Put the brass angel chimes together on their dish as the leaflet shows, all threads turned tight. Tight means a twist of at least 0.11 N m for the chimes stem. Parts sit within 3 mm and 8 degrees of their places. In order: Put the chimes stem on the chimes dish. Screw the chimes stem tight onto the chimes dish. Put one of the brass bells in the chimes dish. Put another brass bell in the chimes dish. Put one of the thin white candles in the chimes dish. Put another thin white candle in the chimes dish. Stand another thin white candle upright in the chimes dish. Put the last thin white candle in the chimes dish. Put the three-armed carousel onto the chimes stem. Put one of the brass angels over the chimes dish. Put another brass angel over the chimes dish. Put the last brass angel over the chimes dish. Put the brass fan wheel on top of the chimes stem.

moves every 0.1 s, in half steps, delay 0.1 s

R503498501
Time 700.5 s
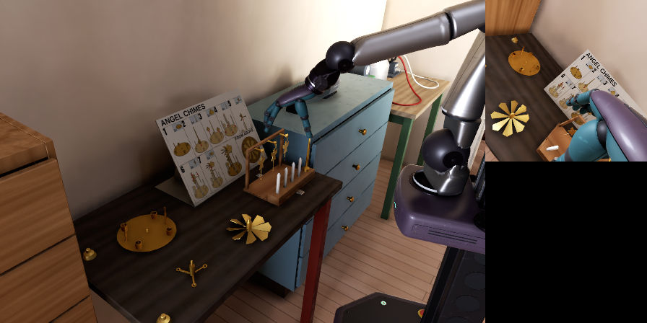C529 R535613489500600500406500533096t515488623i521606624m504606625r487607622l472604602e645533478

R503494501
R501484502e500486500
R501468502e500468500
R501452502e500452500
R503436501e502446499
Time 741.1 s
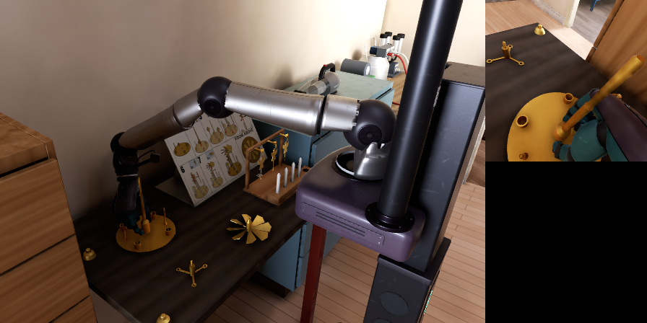C529 R433681470534594508474517405018t515523624i515570626m506543574r490540566l479539559e490582468

Rt500504500i500494500
Rt500504500i500498500
Rt500504500i500501500
Rt500499500i500498500
Rt500506498i501490497m500500499r500500499l500500499
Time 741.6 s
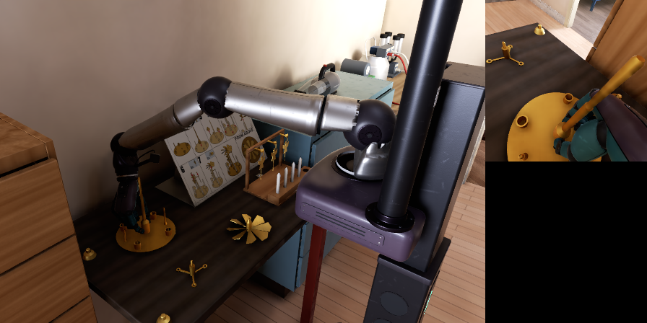C529 R433681470534594508474517405012t515528624i515566626m506543574r490540566l479539559e490582468

Rt501513496i503482495m500500497r500500497l501500497
R503498500500502500500t502519494i504479493m500500497
R503498503500512500500m500500497r500500497l501501497
R503498503500530500500t502519494m500500497r500500497l501501498
R504498505500560500500m500500497l500500498
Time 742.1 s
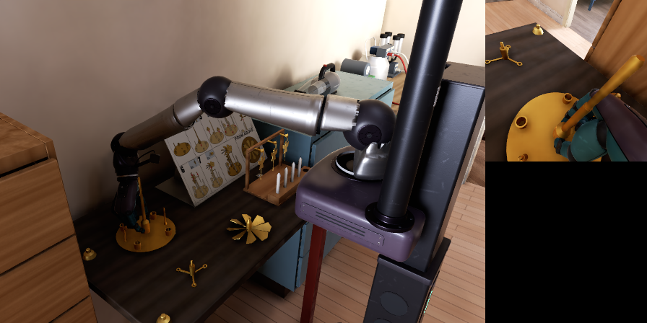C529 R433681470534594506471517406009t515529624i517563625m506543570r490540562l479540556e490582468

R504498507500590500500m500500497r500500497l500500498e515426511
R505498509500612500500m500500497l500500498e520410511
R505498509500624500500t504519494m500500497r500501497l500501498e524406506
R508498509500628500500e527408503
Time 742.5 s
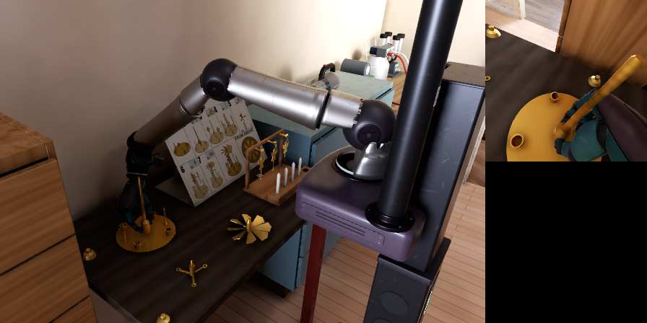C529 R433681471534594490431517429009t514529624i517562625m506543566r490540559l479540553e492572470

R509498508500630500500m500501498r500501498l500501498e528414502
R511498506500628500500e528424502
R510498505500622500500
R511498504502600499500t505519494i501483494m500501499r500501499l500501499
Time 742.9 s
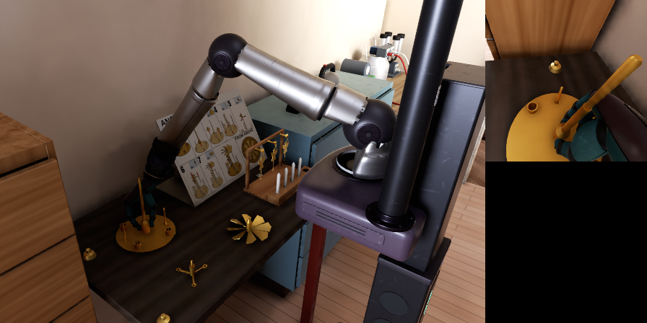C529 R434681471516594469401516498010t514528624i517561625m506544564r490541557l478541551e497556471

R510498502502574499500
R507498499502544499500t506520494r500501499
hold
R504498499
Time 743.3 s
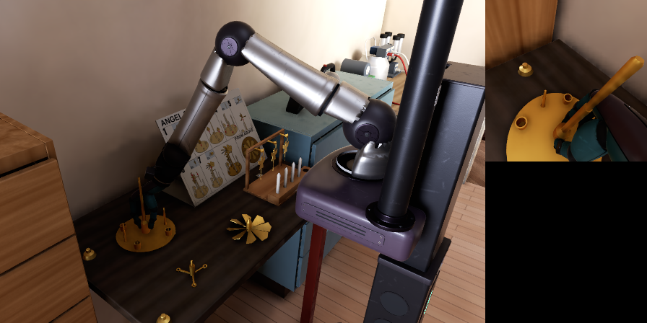C529 R434681471506594465406517529010t515528624i515562625m506545563r490542556l478542551e500552474

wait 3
Rt502510497i501491497
Rt501500500i500499500
Rt500498500i500502500
Rt500496500i500504500
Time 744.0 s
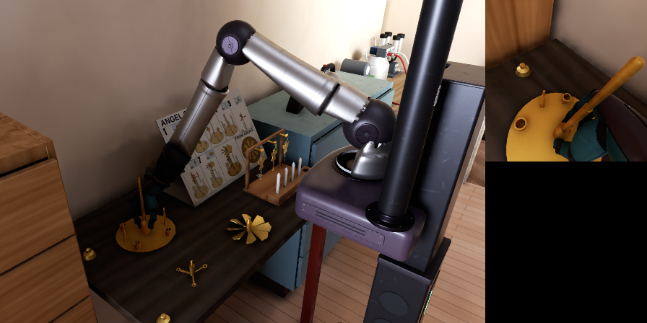C529 R434681471506594466406517531011t516528624i515563625m506545563r490542556l478542551e501552475

Rt500495500i500507500m500500502r500499502l500499501
Rm500501504r500497503l501497503
Rt500499500m500500505r500499506l500499504
Ri500501500m500500506r500499504l500499503
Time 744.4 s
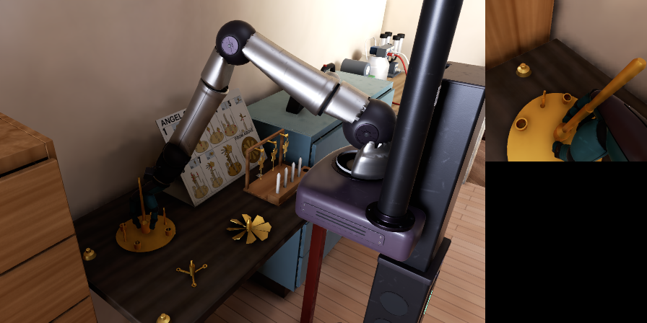C529 R434681471506594465406517531020t515523624i515569625m506545565r490541558l478541552e500552475

R503498500500494500500r500500503l501499506
R503496497500482500500r500500502
R499496496500456500500m500500502r500500502
R498498494500426500500r500500502
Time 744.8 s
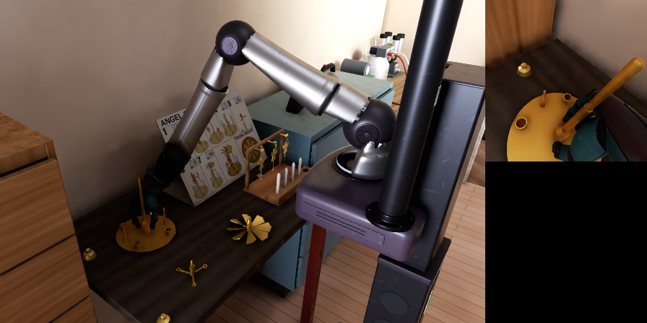C529 R434681471507594466405517526020t515523624i515571626m506545571r490540563l479539559e500552473

R497498497500400500500m500500502r500500502e473548481
R499500496500382500500r500500502
R500498497500376500500m500499501
R500498494502372499500m500499501
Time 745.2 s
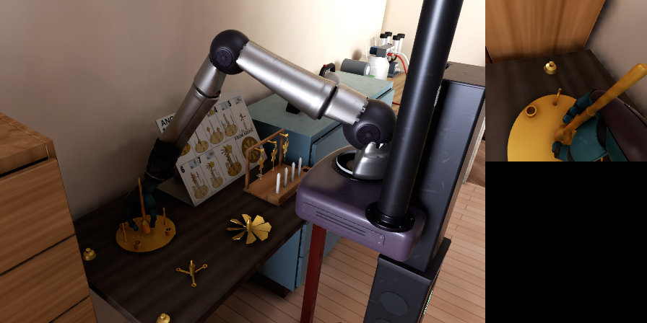C529 R433681470523594474405516474020t515523624i515571626m506545573r490540565l479539559e496560471

R500498494502372499500e470596489
R503498495502374499500m500499501
R503498495499390498500
R505498496499414498500
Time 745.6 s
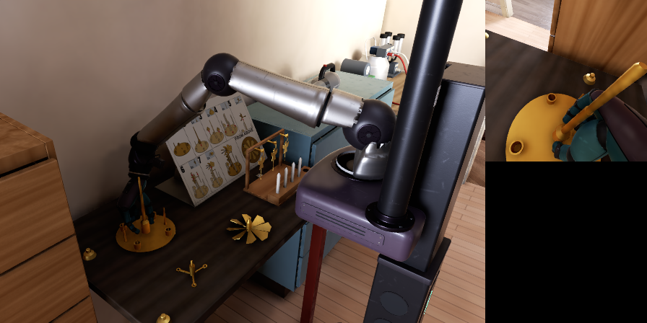C529 R433681470533594493437517424019t515523624i515571626m507544574r490540566l479539559e492571470

R506498498499444498500
hold
R504498499500488500500
hold
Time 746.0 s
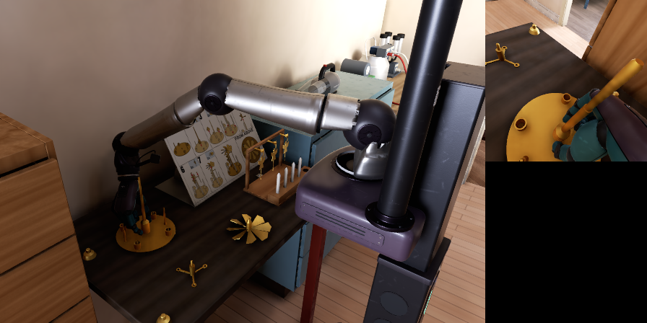C529 R433681470534594506471517406019t515523624i515571626m507543574r490540566l479539559e490581469

hold
hold
hold
Rt500504500i500495500
hold
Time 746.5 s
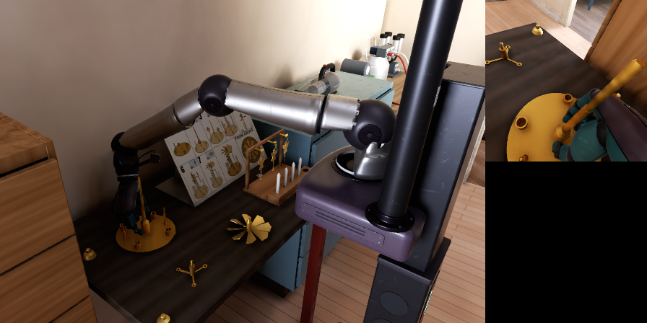C529 R433681470534594507472517405019t515523624i515570626m507543574r490540566l479539559e490581468

Rt500504500i500495500
Rt499504500i500494500
Rt499499500i500495500
Ri500494500
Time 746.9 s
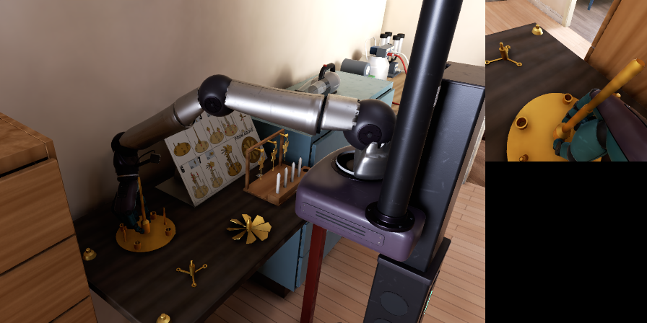C529 R433681470534594507472517406012t515527624i515564626m507543574r490540566l479539559e490581468

Rt501507499i501493498m500500499
Rt501515496i502486495m500500497r500500498l500501498
R503498503500502500500t502521494i504481492r500500497l501500497
R503498503500512500500m500500497l501500497
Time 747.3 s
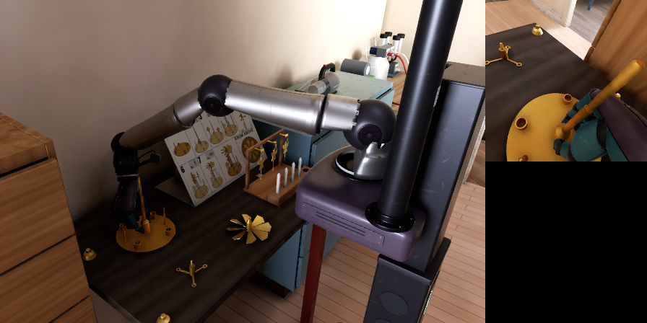C529 R433681470534594507472517406010t515528624i516562625m507543572r490540564l479539558e490581468

R503498503500528500500t501520494i503480493m500500497r500500497l501500497
R502498506500558500500t502520494m500500497r500500497
R502498509500588500500m500500497l500500498e515430511
R504498510500612500500m500500497r500500497l500500498
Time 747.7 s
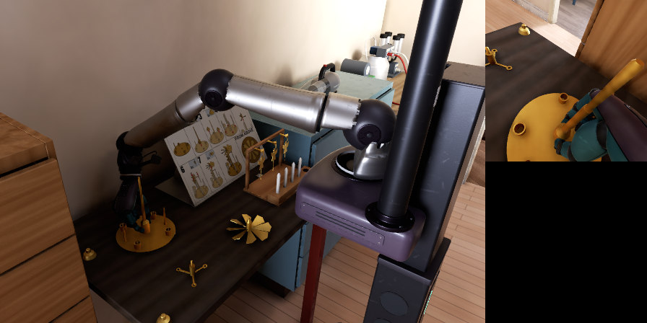C529 R433681470535594500455517412009t514528624i515562625m507543569r491540561l480539555e491578470

R504498510500622500500
R506498510500628500500m500500497r500501497l500501498
R508498509500628500500e528418502
R509498508500628500500e527426501
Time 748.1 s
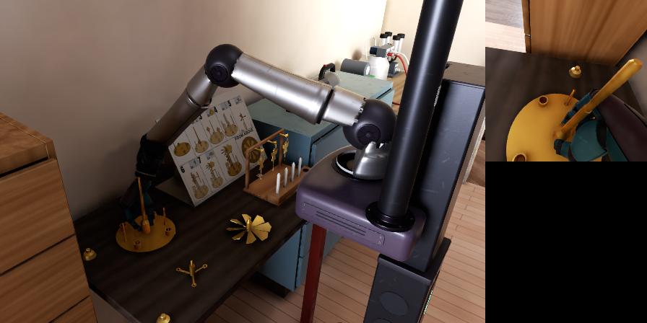C529 R433681471526594476407517466010t514527624i515561625m507544565r491540557l479540552e496561472

R509498508502622499500i503482493m500501498r499501499l500501499
R511498506502600499500
R511498504502572499500
R508498503502542499500t504522493m500501499r500502499l500501499
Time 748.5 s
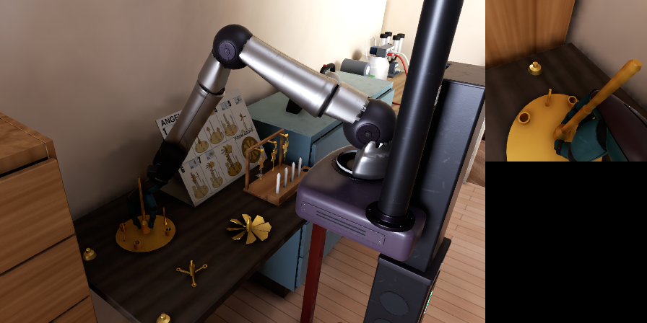C529 R433681471510593466403517519010t514527624i515561625m507544563r490541557l479541551e499553473

hold
hold
hold
hold
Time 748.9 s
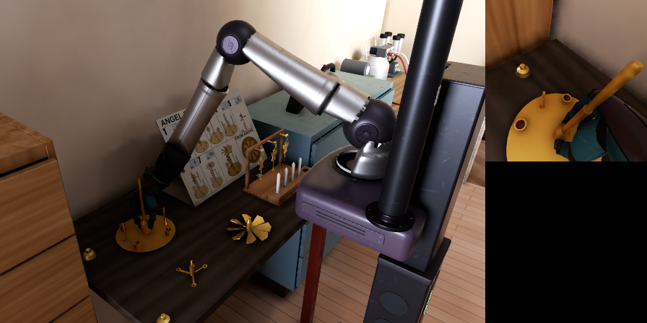C529 R434681471506594465407517531011t515528624i515561625m507545562r490543556l478542551e501552476

hold
Rt502511497i502491497
Rt499500500i500499500
Rt500498500i500502500
Rt500496500i499504500
Rt500494500i499508500m500500502r500499502l500499501
Ri499508500m500497504r500497503l501498505
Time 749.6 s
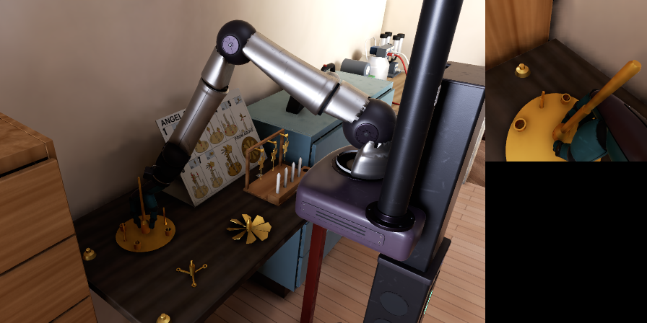C529 R434681472506594465407517531016t515524624i515565626m507545562r490543556l478542551e501552476

Rt500499500i500505500m500499505r500498506l500499504
Rt500502500i500501500m499500506r500499504l501498504
R503500497500494500500m499500506l500499504
R505500496500482500500m500500506r500500502l501499504
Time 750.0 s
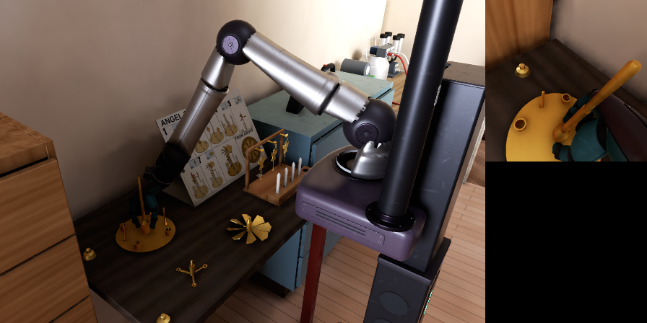C529 R434681472506594465407517531020t515522624i515571626m506544569r490540561l479539556e501552476

R502498496498456501500m500499504r500500502l500500503
R499498496498426501500m500500502r500500502
R497498497500400500500m500500501r500500502l500500501e472548479
R499500496502384499500r500500502
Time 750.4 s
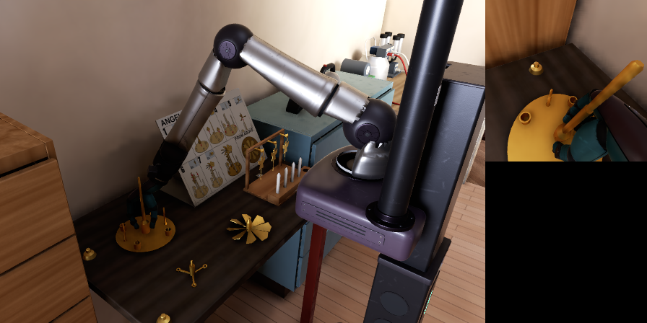C529 R433681471514594468402516506019t515523624i515571626m506543573r490540564l478539559e499553474

R500500494502376499500r500500502
R502498496502372499500
R502498496500372500500e471596491
R502498496500374500500
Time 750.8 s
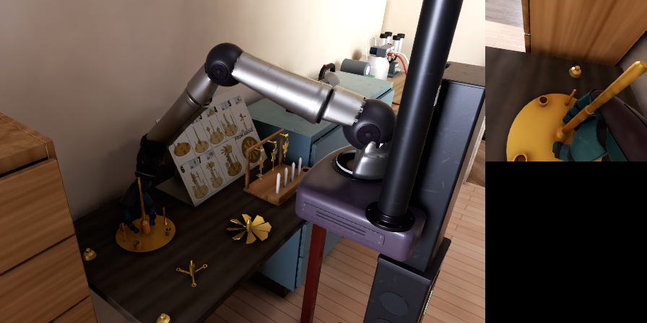C529 R433681470532594487425517437019t515523624i515571626m507543574r490540566l479539560e493567472

R503498495500390500500
R505498496500414500500
R506498498499444498500
hold
